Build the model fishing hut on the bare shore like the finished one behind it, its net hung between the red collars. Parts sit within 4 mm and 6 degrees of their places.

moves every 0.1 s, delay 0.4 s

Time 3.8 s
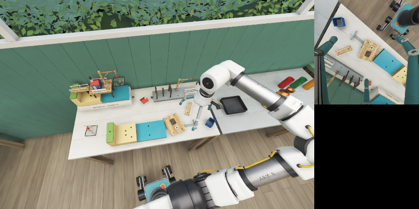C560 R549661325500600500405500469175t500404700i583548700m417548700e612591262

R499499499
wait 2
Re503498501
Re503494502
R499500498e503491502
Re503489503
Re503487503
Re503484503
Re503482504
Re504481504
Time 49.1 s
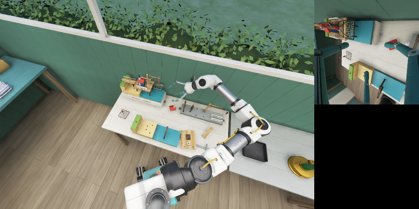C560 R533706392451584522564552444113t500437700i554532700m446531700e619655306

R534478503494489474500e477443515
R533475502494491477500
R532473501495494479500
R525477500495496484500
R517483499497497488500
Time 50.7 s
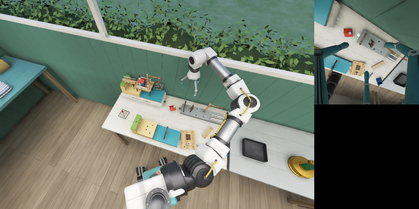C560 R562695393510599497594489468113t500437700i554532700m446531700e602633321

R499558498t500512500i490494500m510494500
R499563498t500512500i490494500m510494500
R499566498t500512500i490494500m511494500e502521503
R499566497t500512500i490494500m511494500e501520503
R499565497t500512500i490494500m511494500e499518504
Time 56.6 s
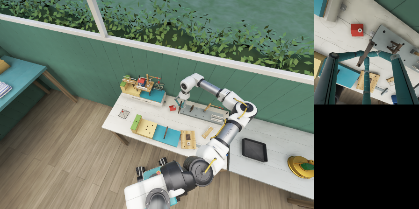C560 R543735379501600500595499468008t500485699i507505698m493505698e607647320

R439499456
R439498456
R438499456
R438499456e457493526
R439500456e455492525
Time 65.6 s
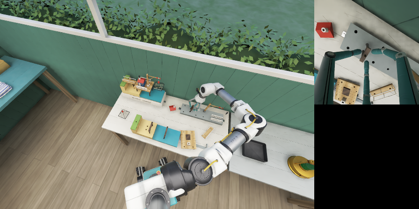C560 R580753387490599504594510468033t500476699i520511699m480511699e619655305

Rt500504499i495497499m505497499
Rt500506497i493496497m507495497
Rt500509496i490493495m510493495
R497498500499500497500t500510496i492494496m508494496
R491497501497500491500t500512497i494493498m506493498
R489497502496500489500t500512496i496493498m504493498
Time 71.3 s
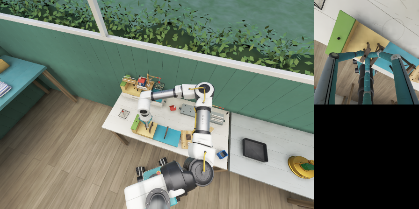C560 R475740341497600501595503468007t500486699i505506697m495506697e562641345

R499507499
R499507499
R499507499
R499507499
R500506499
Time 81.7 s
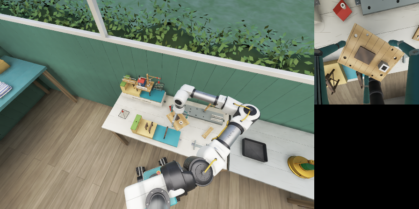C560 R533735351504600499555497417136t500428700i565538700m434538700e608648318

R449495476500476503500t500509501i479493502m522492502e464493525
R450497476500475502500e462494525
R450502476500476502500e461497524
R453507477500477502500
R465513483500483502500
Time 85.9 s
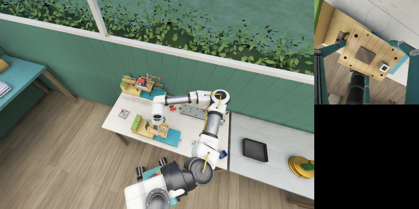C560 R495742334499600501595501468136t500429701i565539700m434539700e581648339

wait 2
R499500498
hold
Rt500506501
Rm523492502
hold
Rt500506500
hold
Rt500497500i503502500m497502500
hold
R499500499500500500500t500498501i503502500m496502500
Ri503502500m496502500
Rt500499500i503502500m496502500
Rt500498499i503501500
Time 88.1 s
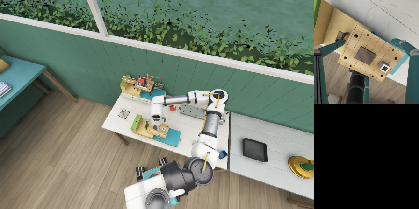C560 R495743334500600501595500468151t500422700i573542700m427542700e580648339

hold
R500494498
R500489498
R499481498
R499476499
R499476499
R500479499
R500486499
hold
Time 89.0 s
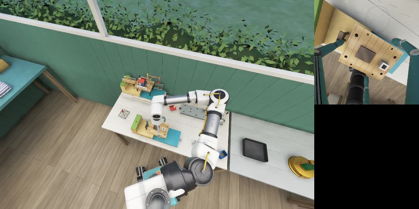C560 R495740334500600501595500468153t500422700i574543700m426542699e581646339

hold
hold
hold
R504494498500501500500t500504500i496498500m505497500
R513490498500502500500t500510500i491495500m510494500e517495490
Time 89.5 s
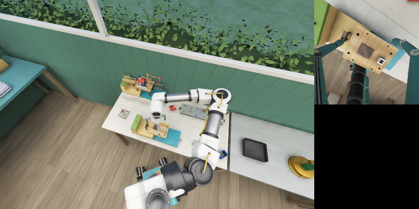C560 R496734334500600501595500468153t500422700i574543700m426542699e582644338

R530488499500504500500t500511500i490494500m511494500e537495479
R548489499500506500500t500511500i490494500m511494500
R561492499500507500500t500511500i490494500m511494500
R569495499500508500500t500511500i490494500m511494500
R572498499500508500500t500511500i490494500m511494501
R572500500500509499500t500511500i490494500m511494501e564519436
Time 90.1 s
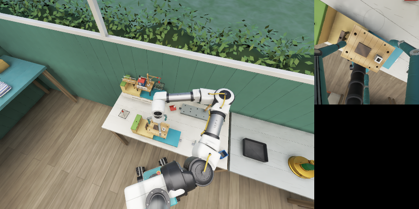C560 R501731334500600501594500465129t500433700i564537700m437536699e591642333

R572501499500509499500t500511500i490494500m510494500e558519431
R571502499500509499500t500511500i490494500m510494500
R572503499500509499500t500505500i490494500m509495500
R572504499500509499500t500503500i496498500m504497500
R572504499500509499500i495498500m503498500
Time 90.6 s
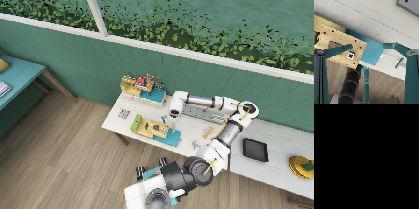C560 R528729334499600501589501455090t500452700i547527700m455526700e616649310

R572505500500509499500t500505499i496498499m505497499e525524428
R572506500500509499500t500509498i490494498m510494498e518524433
R571507500500508499500t500499500i499499500m499501500e514524436
R571510499500508500500i502501501
R570513499500508500500
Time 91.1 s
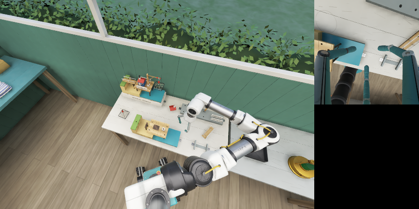C559 R557732335500600501583501444068t500460700i536521700m465520700e630658282

R570518499500509499500
R569522499500509499500e501510461
R565529499500508499500e500509468
R560536499500507499500e499509476
R550545499500506499500e499507485
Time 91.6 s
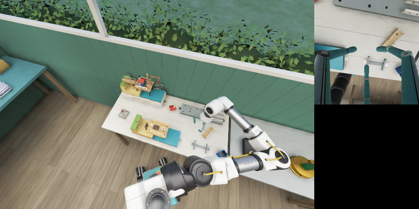C559 R585736336499600500576501435065t500461700i534519700m466520700e634665260

R539550500501505499500
R526546499
R514536499
R505521499
hold
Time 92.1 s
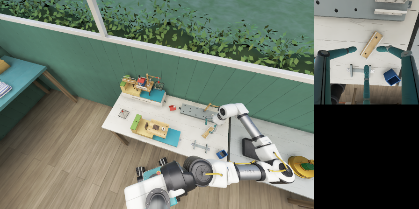C559 R609750336499600499569500427065t500461700i534519700m466520700e634668250

hold
hold
hold
hold
hold
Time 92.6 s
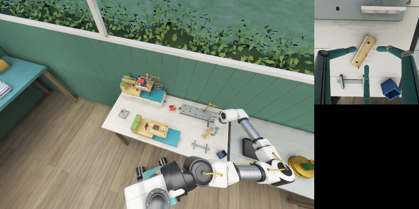C559 R614761335500600500567500426065t500461700i534519700m466520700e634668250

hold
R499498500
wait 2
R499506500
R499513499499501499500e500503505
R499523499
R500527499
R500524499
R499518499
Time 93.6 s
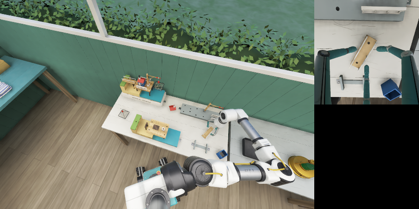C559 R614762336500600500567500426065t500461700i534519700m466520700e634668251

hold
R499504499
hold
hold
hold
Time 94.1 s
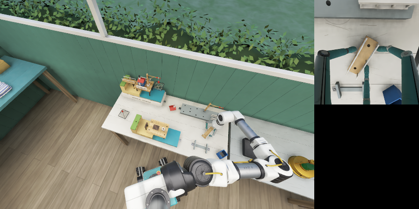C559 R614771336501600499567499426065t500461700i534519700m466520700e634668254

Rt500505500
hold
hold
hold
hold
hold
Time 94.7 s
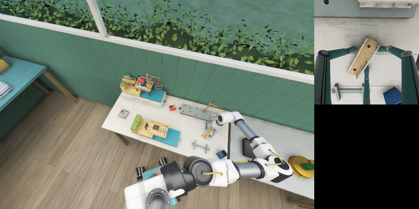C559 R614772336501600500567499426063t500464700i534519700m466520700e634668254

hold
hold
hold
Rt500505500
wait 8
Rt500505500
hold
Rt500506499
Rt500507499
hold
Rt500507499
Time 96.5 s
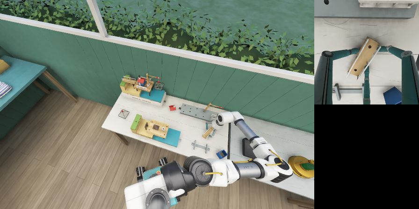C559 R614772336501600500567499426060t500470700i534521700m466521700e634668254

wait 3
R499490499
R498480499e500502493
R495461499501501500500e500501488
R491445500e500501488
R482435500500503500500e500499494
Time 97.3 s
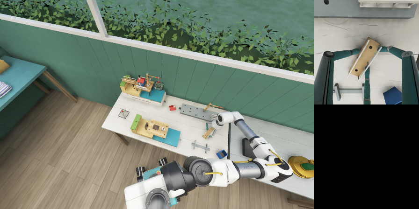C559 R614772336501600500567499426059t500473700i534522700m466522700e634668254

R473432500500505500500e500499500
R462436501499508500500
R452442501499510500500
R442451502499512500500
R435460502500513500500e499492535
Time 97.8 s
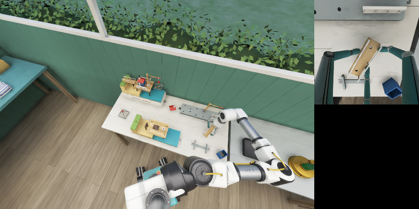C559 R611755336501600500565500424059t500473700i534522700m466523700e634668250

R430469502500514500500e498491541
R427476502500514500500
R425483502499515501500
R424489502499516501500
R423493502500516501500
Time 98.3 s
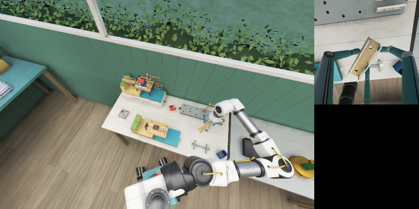C559 R591735337501600500553500415059t500473700i534522700m466523700e634665261

R423496501500516500500
R422498501500516500500
R423499501500516501500
R422499501500516501500e460476566
R423499501500516501500e453474565
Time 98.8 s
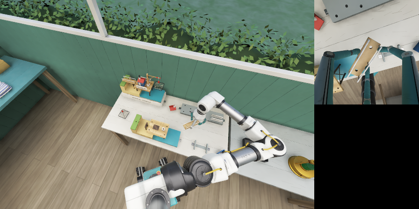C559 R561729338501600500535500406059t500473700i534522700m466523700e629657286

R423498502500516501500e447477563
R423499502500516500500e444480559
R423499501500516501500
R423500501501516501500
R423500501501516501500
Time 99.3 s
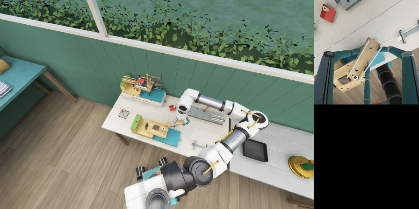C560 R531729339501600500514500401059t500473700i534522700m466523700e611647315

R423501502501516501500
R423503501500516501500e428494534
R423504501500515501500
R425508501500515501500
R430512501501514500500
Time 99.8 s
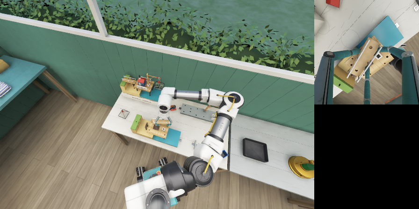C560 R501729341501600500492500400059t500473700i534522700m466523700e584641336

R448517501501511500500
R468519500
R485514499
hold
hold
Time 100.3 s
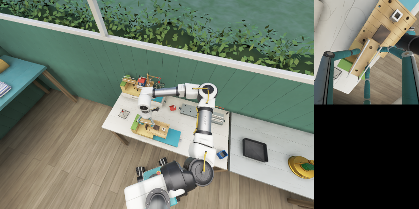C560 R473733342501600499472500404059t500473700i534522700m466523700e556642346

R500500499500500501500
hold
hold
hold
R499501499
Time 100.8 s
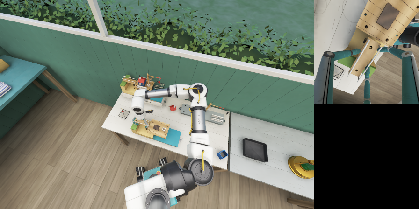C560 R467737342501600500468500405059t500473700i534522700m466523700e553644347

R499503499499500501500
R500506500
R500506500499501501500
R500507499
R499507499
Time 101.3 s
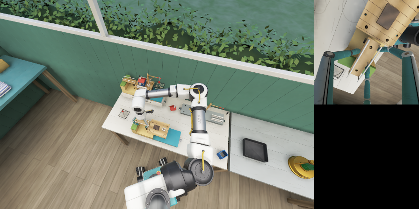C560 R467738343500600500468500405059t500473700i534522700m466523700e554645347

R499507498
R499507499
hold
hold
hold
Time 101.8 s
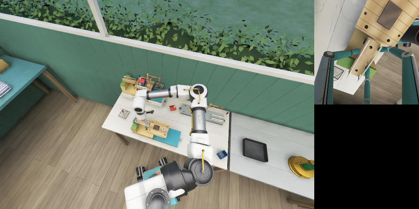C560 R467741343499600498467498405059t500473700i534522700m466523700e554647347

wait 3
R500500498
hold
hold
Rt500500499i500498500m500498500
Rt500500499i500499500m500499500
Rt500499500i501500500m499501500
Ri502501500m498501500
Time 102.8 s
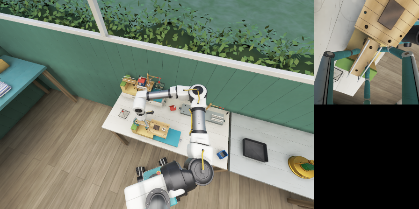C560 R468742343499600499467498405060t500472699i534522700m466522700e554647347

Rt500499500i503501500m497501500
Rt500498500i503502500m497501500
Rt500490500i506503500m494503500
Rt500487500i505501500m495501500
Ri502499500m498499500
Ri499498500
R499497499i497498500
R499493499i496497500m498499500
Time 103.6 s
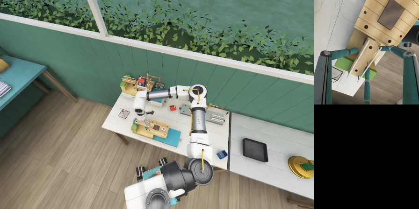C560 R468743343499600498467498405076t500461700i541525700m461525700e554647347

R499486499m498499500
R500477499m501499500
R500473499m503499500
R500474499m504498500
R500480499
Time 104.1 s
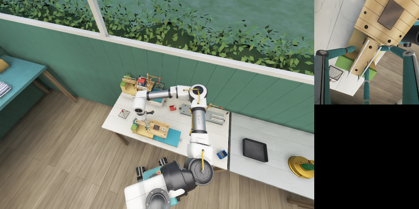C560 R468741343499600498467498405076t500457699i537522700m459523700e554647347

hold
hold
hold
hold
R502492499500499500500t500502500i498499500m502499500
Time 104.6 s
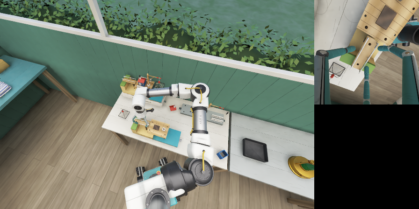C560 R468732343499600499467498405072t500457699i537521700m463521700e555643346

R507484501500497500500t500507500i493496500m507496500
R522478505500493500500t500512500i489494500m511494500e525488493
R539476510500488500500t500512500i489494500m511494500
R554481514500483500500t500512500i489494500m511494500
R564487516500480500500t500504499i495497499m505497499
R568493517500479500500t500508498i490494497m510494497
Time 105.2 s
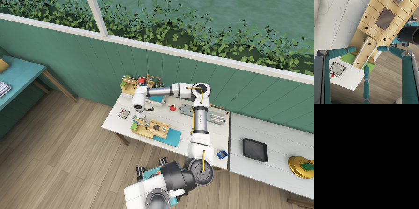C560 R469730343499600498469498405062t500463700i532519700m467519700e558641346

R569496517501479499500t500501500i499499500m501499500
R569498518501479499500t500504500i496497499m504497499
R568498518501478499500t500499501i503501501m498501501e558510467
R569499518500478500500i502501501e557509463
R569499518500478500500
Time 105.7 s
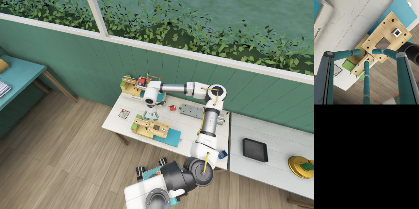C560 R491724349498600498492498400028t500478698i517510698m483510698e582641338

R569499518501478500500
R569499518501478499500
R569499518501478499500
R569499518501478499500
R569499518501478500500
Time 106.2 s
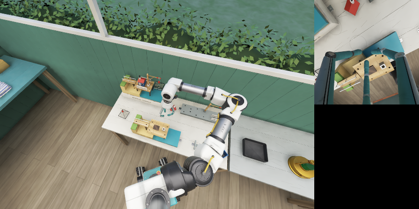C560 R518724357499600499522499402031t500478699i519511699m481511699e603645324

R569499518501478500500
R569498518500478499500
R569498518500478499500
R569498518501478499500
R569499517501479499500
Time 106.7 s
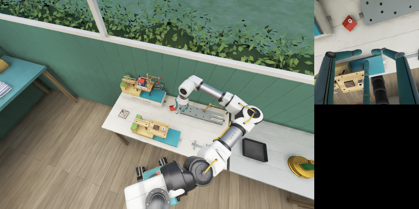C560 R546724365499600499550500413031t500478699i519511700m481511699e617650309

R569499517501479499500
R569499518501478499500
R570499518501478499500
R569499518501478500500
R568500517501479500500
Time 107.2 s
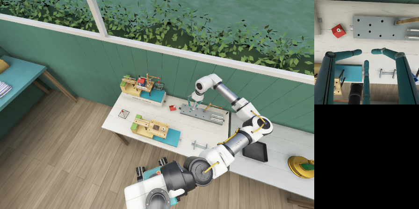C560 R573724373499600499573500431031t500478699i519511700m481511699e623653298

R564502516501480499500
R552504513501483499500
R537505509501488499500
R520504504500493499500
hold
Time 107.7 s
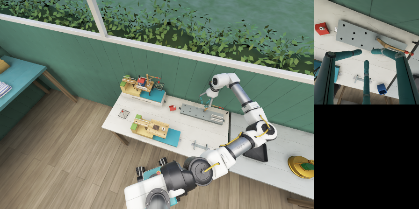C560 R601725380499600500589501455031t500478699i519511700m481511699e625654294

R502500500
hold
hold
hold
hold
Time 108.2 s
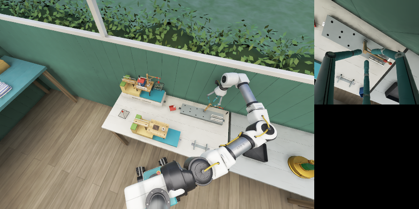C560 R613727383500600500595500468031t500478699i519511700m481511699e625655294

hold
R498497498
hold
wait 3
R499505499
R499511498
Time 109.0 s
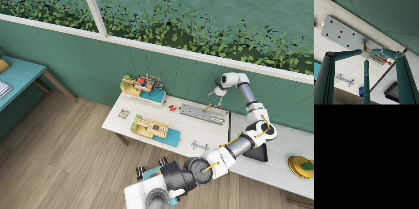C560 R613726383500600500595500468031t500478699i519511700m481511699e625655295

R499516498500500499500
R499517498
R499512498
hold
hold
hold
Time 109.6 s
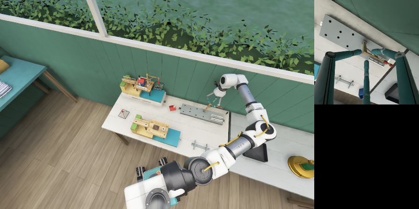C560 R613731383501600500595499468031t500478699i519511700m481511699e625655295

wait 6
Rt500504501i497499501m503499501
hold
Rt500505500i497498501m503498501
Rt500504499i496497500m503498500
Rt500505499i495497500m504498500
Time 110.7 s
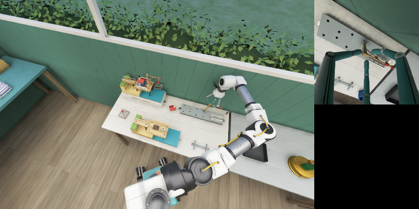C560 R613733383501600500595499468030t500479700i519511700m482511699e625655295

R500499498t500506499i495497500m504498500
Rt500507498i495497499m504497500
Ri496498499m505497499
Rt500506498
Ri496498499
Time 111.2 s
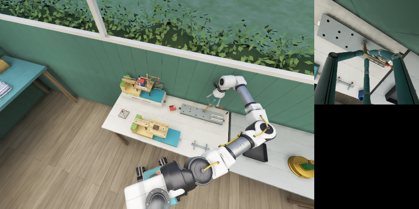C560 R613733383501600500595499468017t500484700i512507701m487508700e625655295

Ri494497498m504498499
Rt500505498i494496498m505497499
Ri494496498
hold
R499498499t500506499i495496498
R496498500500500498500
R493497501499500496500
R493496501499500495500
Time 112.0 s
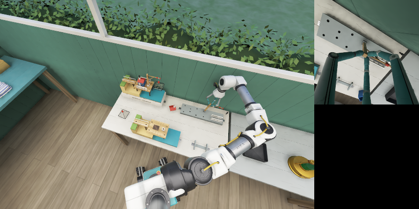C560 R613733383501600500595499468009t500484699i506505700m493505700e625655294

R494494501
R497487499
R498480498
R499474498
R498469498
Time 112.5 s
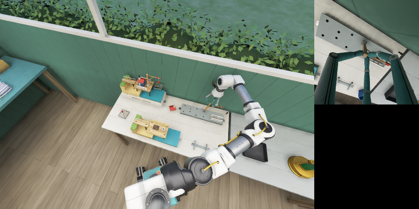C560 R612732384505600499595495468008t500484700i506505699m493505700e624655296

R496462497
R491455494
R479449488
R466447481
R454452474499500500500
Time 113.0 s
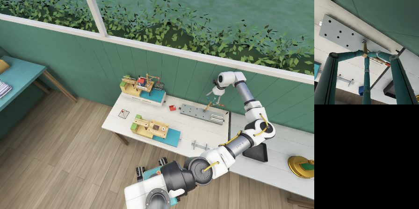C560 R611723384505600499595495468008t500484700i506505699m493505700e624654296

R446460469
R441468466
R438475464
R436481463
R434484463
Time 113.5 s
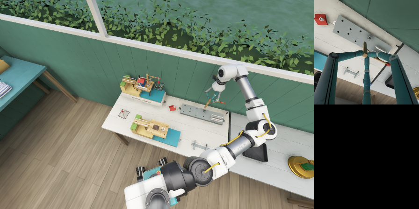C560 R598705377505600499595494468008t500484700i506505699m493505700e624652296

R434488463e494494509
R434490462e493492511
R434492462
R434494462
R434495462
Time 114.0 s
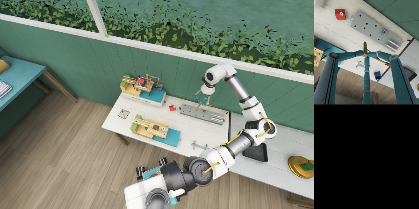C560 R573697364506600499595494468008t500484700i506505699m493505700e623650299

R434495462
R433496462
R433496462e474486531
R433498462e469484533
R434500462
